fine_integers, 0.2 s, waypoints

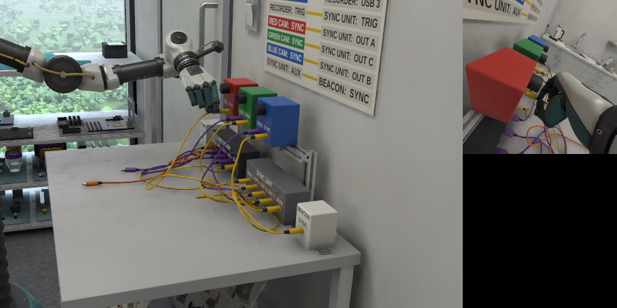R 627 -522 156, 17 -31 -93, -24 -93 27, 0, tips 17 40 106, 19 54 108, 6 45 63, -10 43 56, -22 42 51. Base. Camera -37 -1670 494, 50 81 -31, 85 -52 3
62707,-52234,15649,28094,-3009,2886,0,1675,4008,10601,1873,5435,10809,623,4480,6276,-974,4317,5574,-2206,4167,5112,0,0,0

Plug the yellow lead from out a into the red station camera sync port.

63477,-52188,15880,28082,-2970,2980,0,2181,6332,8761,2473,3084,8912,622,4458,6292,-983,4339,5559,-2148,4092,5135,5,0,2
